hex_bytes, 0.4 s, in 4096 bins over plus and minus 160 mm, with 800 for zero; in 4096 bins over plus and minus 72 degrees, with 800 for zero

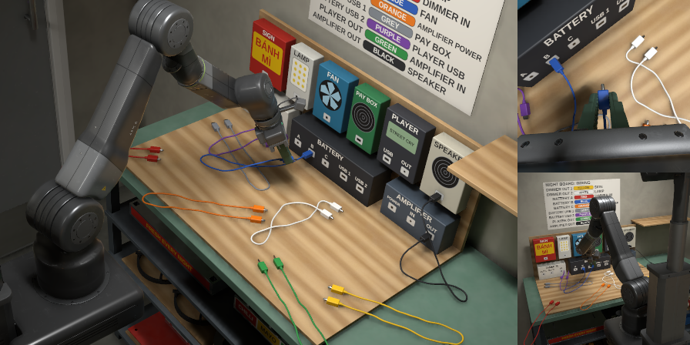R 163 1233 1606, 43 90 6, 12 0 -99, 15. Base. Camera 1357, 5 63 78, 100 -7 0

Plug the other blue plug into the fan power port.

B774D573E94C7FE548FFF800800800
